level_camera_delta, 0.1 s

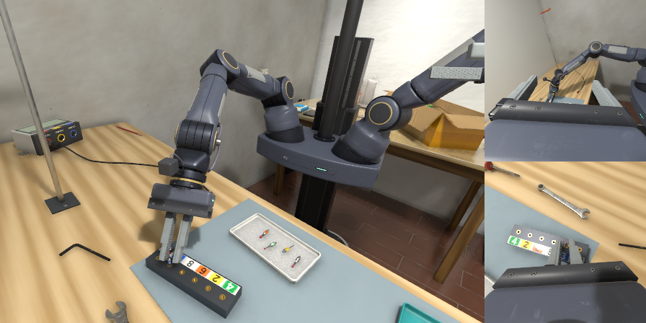R -104 359 328, -11 77 -63, -99 -1 17, 14. L 338 16 421, -95 7 30, 30 32 90, 110. Camera 405, 3 45 89, 100 -7 0

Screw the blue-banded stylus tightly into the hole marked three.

R497500500500465499500 L500500500500500500500
